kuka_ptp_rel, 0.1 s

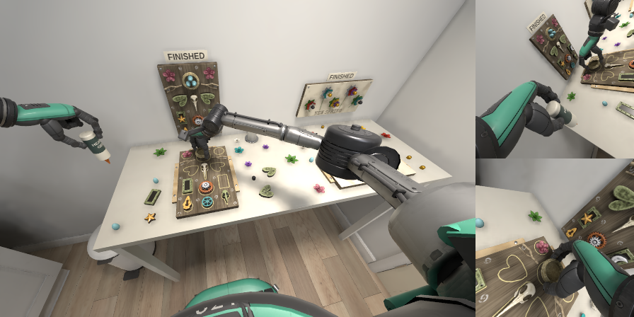R joints 75 19 -81 74 56 -54 29, 598 23 53, -2 1 -100, 86 50 -1, 51, tips 15 13 125, 24 78 126, 6 80 126, -10 41 61, -21 40 55. L joints 54 70 -39 95 98 -60 -26, 544 319 205, 14 -12 -98, -75 64 -18, 28, tips 16 -25 124, 24 -68 125, 6 -68 125, -10 -43 56, -22 -42 51. Torso joints 301. Base. Head -12 42. Camera 112 -18 498, 68 -15 -72, -21 -98 1

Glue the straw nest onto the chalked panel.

R: PTP_REL {A1 0.02, A2 0.01, A3 0.03, A4 -0.07, A5 0.08, A6 0.02, A7 -0.10}
R: GRIP(36.0)
L: PTP_REL {A1 0.05, A2 -0.06, A3 -0.03, A4 0.01, A5 -0.08, A6 -0.03, A7 0.07}
L: GRIP(12.9)
